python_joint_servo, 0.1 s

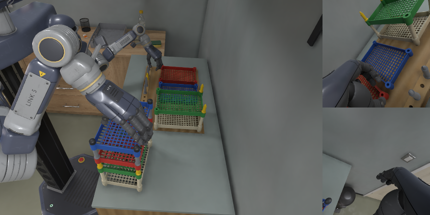R joints 29 102 -37 71 56 -113 27, 561 -208 525, 0 0 -100, 100 0 0, 96, tips 15 -12 123, 21 106 124, 4 106 125, -13 107 122, -28 104 102. L joints 85 45 -31 75 56 -94 -57, 371 578 146, 0 1 -100, -98 22 0, 32, tips 15 -24 124, 24 -71 125, 6 -70 125, -10 -40 66, -21 -39 60. Torso joints 644. Base. Camera 733 -520 945, -19 68 -71, 95 30 4
right.servo_j([0.501, 1.776, -0.643, 1.241, 0.984, -1.976, 0.475])
right.gripper.move(0.096)
right.move_thumb(0.015, -0.012, 0.123)
right.move_index(0.021, 0.106, 0.124)
right.move_middle(0.004, 0.106, 0.125)
right.move_ring(-0.013, 0.107, 0.122)
right.move_little(-0.028, 0.104, 0.102)
left.servo_j([1.478, 0.778, -0.543, 1.308, 0.980, -1.637, -0.987])
left.gripper.move(0.032)
left.move_thumb(0.015, -0.024, 0.124)
left.move_index(0.024, -0.071, 0.125)
left.move_middle(0.006, -0.070, 0.125)
left.move_ring(-0.010, -0.040, 0.066)
left.move_little(-0.021, -0.039, 0.060)
torso.move(0.644)
base.move(0.000, 0.000, 0.000)

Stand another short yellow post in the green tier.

left.servo_j([1.558, 0.767, -0.560, 1.236, 1.010, -1.651, -1.145])
